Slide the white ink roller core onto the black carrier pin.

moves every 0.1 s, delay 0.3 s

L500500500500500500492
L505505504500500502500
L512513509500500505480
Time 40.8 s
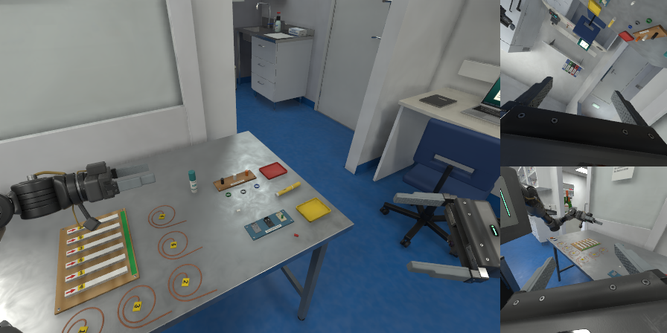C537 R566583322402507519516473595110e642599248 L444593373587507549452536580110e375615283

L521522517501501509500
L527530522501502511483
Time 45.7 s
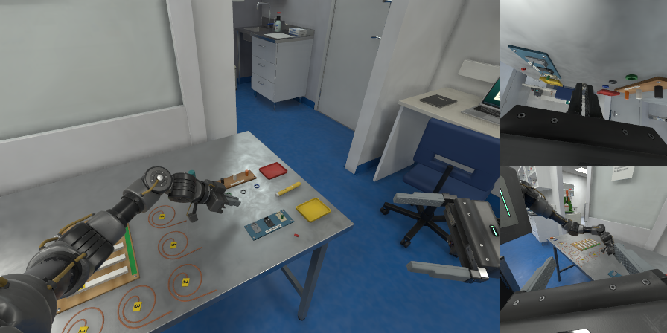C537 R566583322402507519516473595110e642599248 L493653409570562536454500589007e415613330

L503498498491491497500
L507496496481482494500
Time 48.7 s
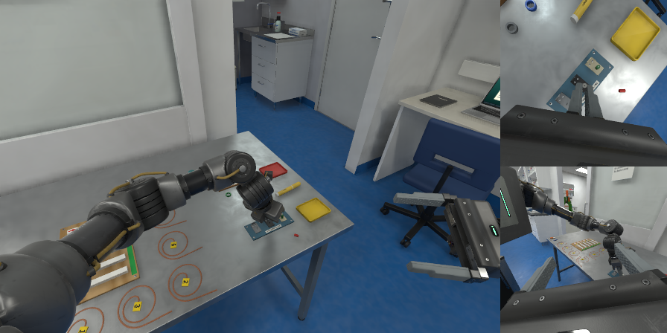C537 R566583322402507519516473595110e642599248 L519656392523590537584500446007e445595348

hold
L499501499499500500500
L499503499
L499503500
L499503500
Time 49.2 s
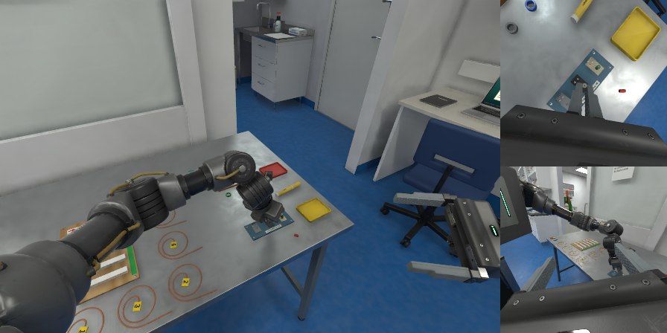C537 R566583322402507519516473595110e642599248 L519656392523590536584500446007e445595348

hold
L500502500
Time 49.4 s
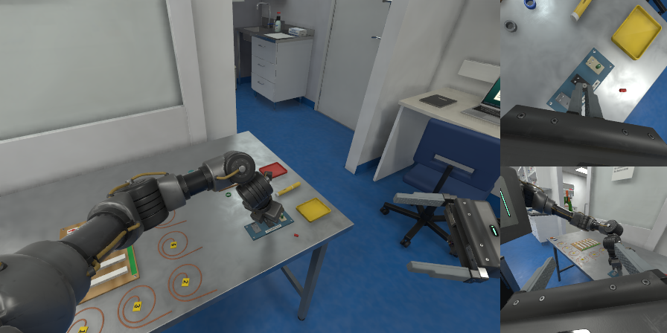C537 R566583322402507519516473595110e642599248 L519657392523590536584500446007e445596347

L500501500
hold
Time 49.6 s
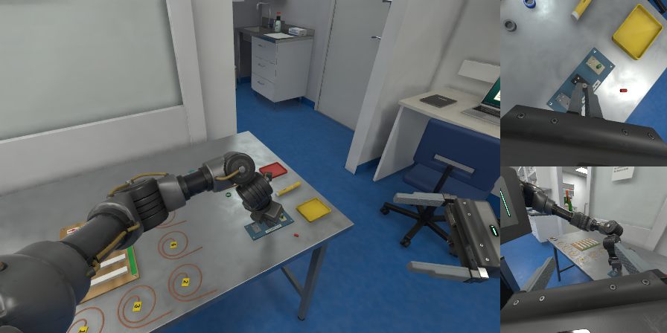C537 R566583322402507519516473595110e642599248 L519658392523590536584500446007e445596347

L500501500
L500502500
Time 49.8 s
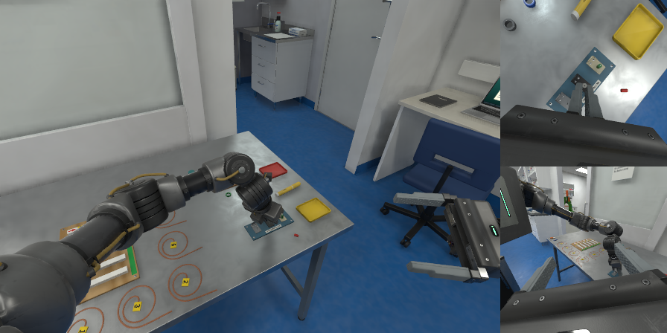C537 R566583322402507519516473595110e642599248 L519658392523590536584500446007e445596347

hold
hold
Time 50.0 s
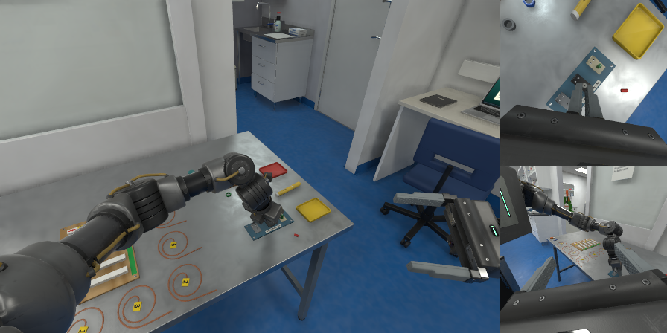C537 R566583322402507519516473595110e642599248 L519658392524590536584500446007e444596347

hold
L500501500
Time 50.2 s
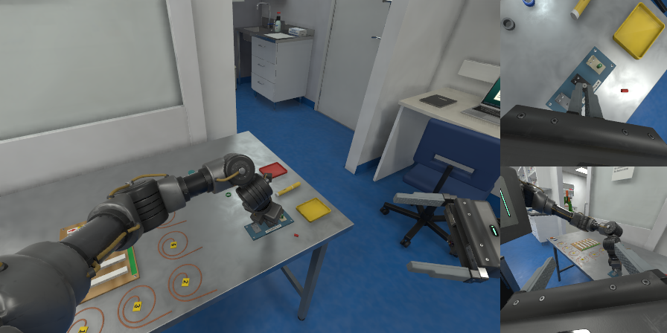C537 R566583322402507519516473595110e642599248 L519659392523590536584500446007e445596347

L500504500
L500506500
L500506500
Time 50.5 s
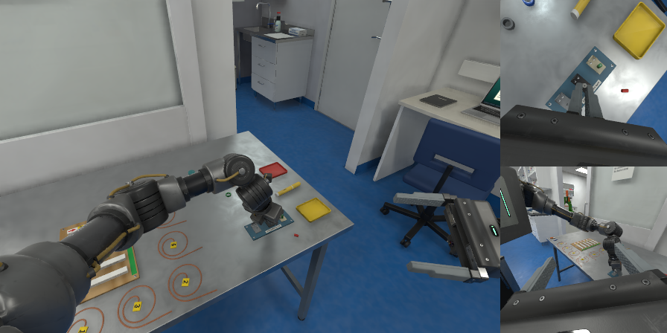C537 R566583322402507519516473595110e642599248 L519659392523590536584500446007e445597347

L500505500
L500505500
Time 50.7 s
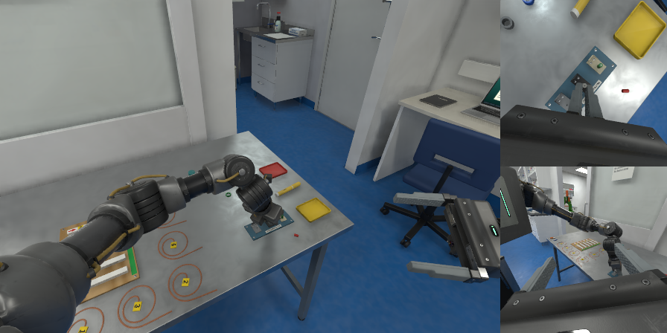C537 R566583322402507519516473595110e642599248 L519660392523590536584500446007e445597347

L500505500
L500504500
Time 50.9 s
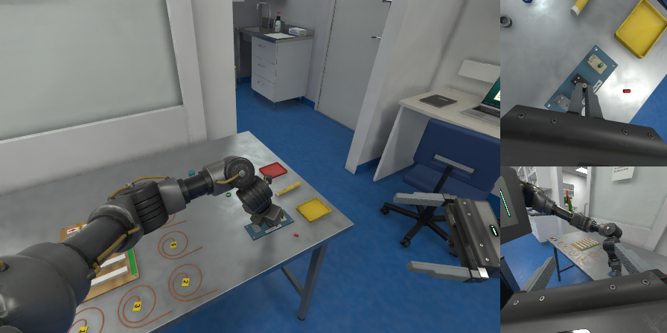C537 R566583322402507519516473595110e642599248 L519661392523590536584500446007e445597347

hold
L500502500
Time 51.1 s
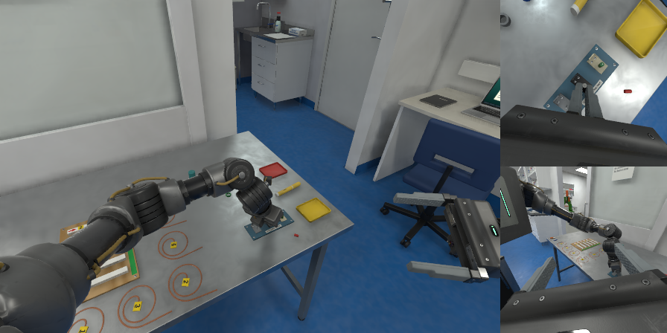C537 R566583322402507519516473595110e642599248 L519662392524590536584500446007e445598346

hold
hold
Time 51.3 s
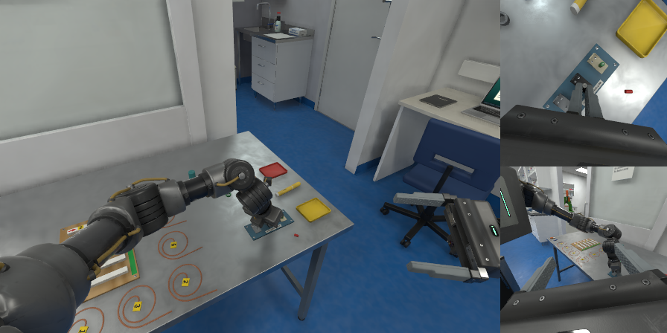C537 R566583322402507519516473595110e642599248 L519662392524590536584500446007e445598346

L500501500
L500500500500500500515
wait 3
L500498499500500500511
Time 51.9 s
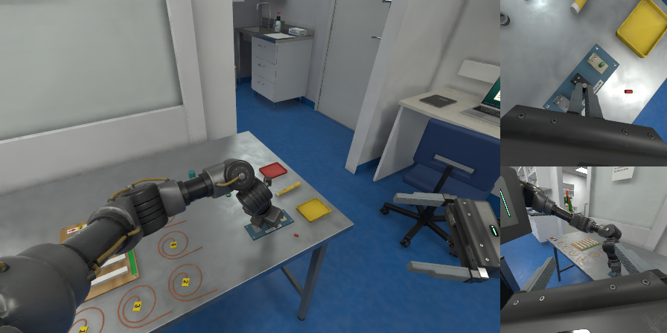C537 R566583322402507519516473595110e642599248 L519662392524590536584500446012e444598346

L499491499501500500500
L499482499503500498516
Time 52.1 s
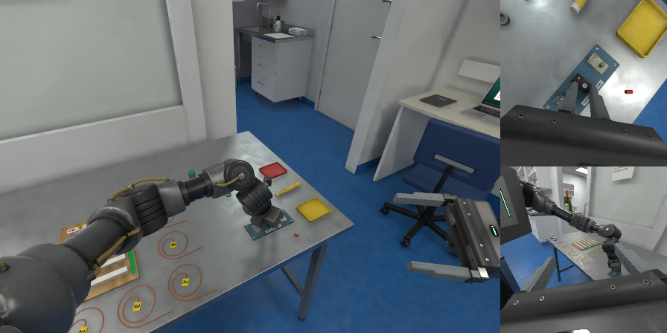C537 R566583322402507519516473595110e642599248 L519662392524590536584500446022e444598346

L497472496507500495500
L495467493511500493513
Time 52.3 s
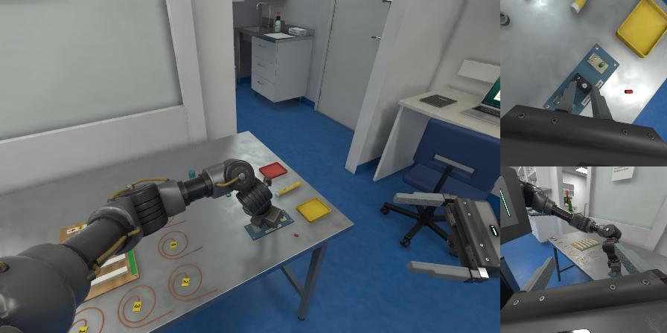C537 R566583322402507519516473595110e642599248 L519662392524590536584500446033e444598346

L492465488513500492500
L490466486513500491500
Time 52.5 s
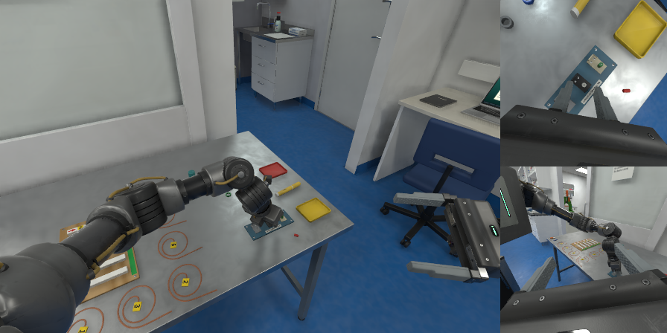C537 R566583322402507519516473595110e642599248 L519658392525589538584500446049e441597346

L491473487510500493500
L494483490507500495500
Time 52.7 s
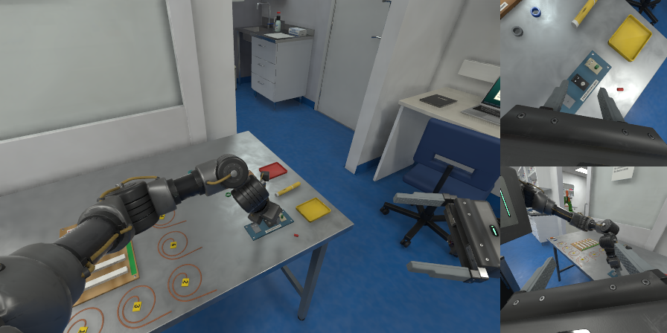C537 R566583322402507519516473595110e642599248 L518652391528585544584500446060e438598346

L497492495e491498499
Le495497501
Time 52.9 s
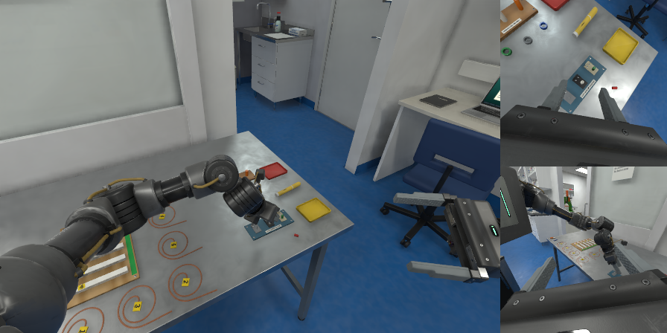C537 R566583322402507519516473595110e642599248 L516646388533579551584500446059e431598345

L500499500
hold
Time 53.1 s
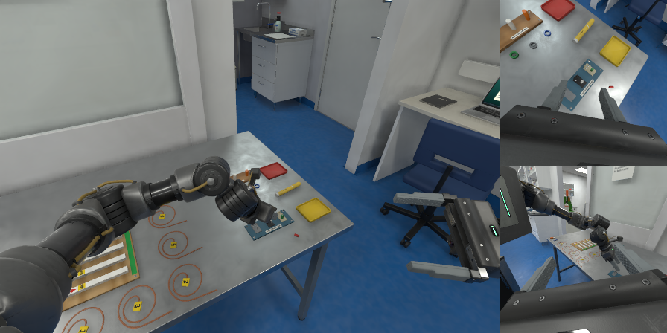C537 R567583322402507519516473595110e642600248 L515641386536575556584500446059e427598344

hold
hold
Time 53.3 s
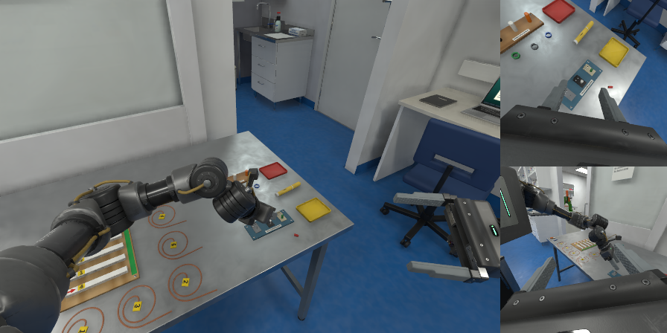C537 R566583322402507519516473595110e642599248 L514641386536574556584500446059e426597344

hold
hold
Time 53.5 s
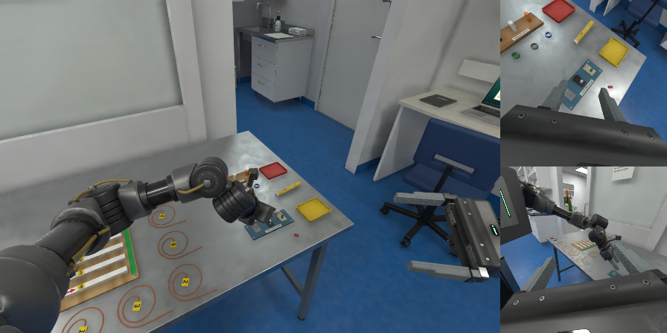C537 R566583322402507519516474595110e642599248 L514641385536574556584500446059e426597344

hold
hold
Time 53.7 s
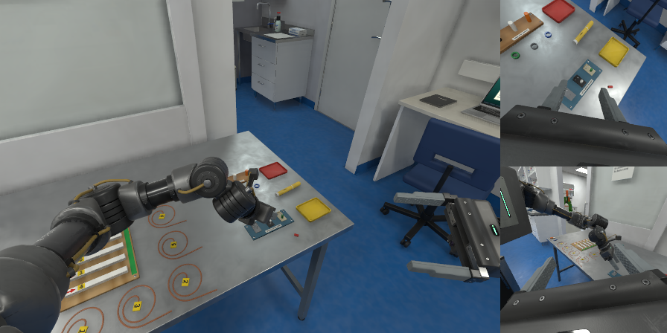C537 R566583322402507519516473595110e642599248 L514641385536574556584500446059e427597344

hold
hold
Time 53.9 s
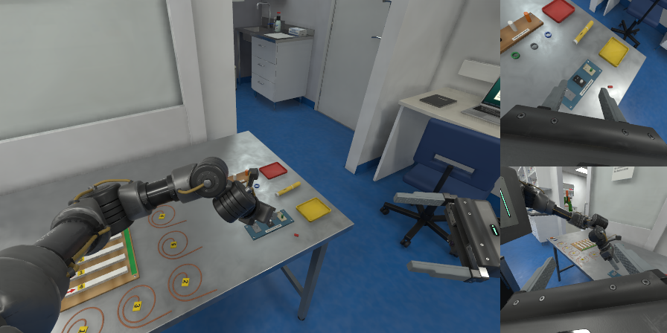C537 R566583322402507519516473595110e642599248 L514641385536574556584500446059e427597344

hold
hold
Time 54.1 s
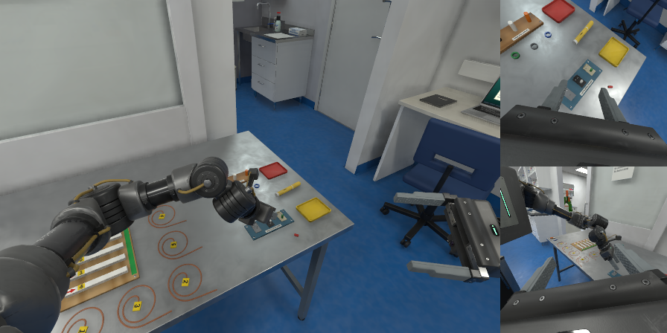C537 R566583322402507519516473595110e642599248 L514641385536574556584500446059e427597344

done
